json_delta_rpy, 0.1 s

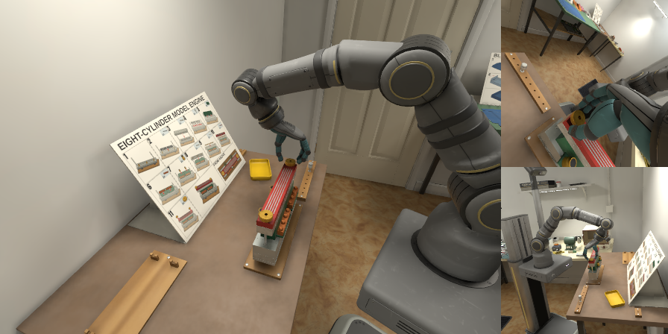R 450 29 176, 0 0 -100, -83 -56 0, 35, tips 13 15 105, 20 63 106, 5 63 105. Base. Camera 151 532 521, 55 -63 -54, -76 -65 -1

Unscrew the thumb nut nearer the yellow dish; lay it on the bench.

{"arm": {"grip": 0.26, "index": {"index_x": 0.0, "index_y": 1.7, "index_z": -0.4}, "middle": {"middle_x": 0.0, "middle_y": 1.7, "middle_z": -0.4}}}
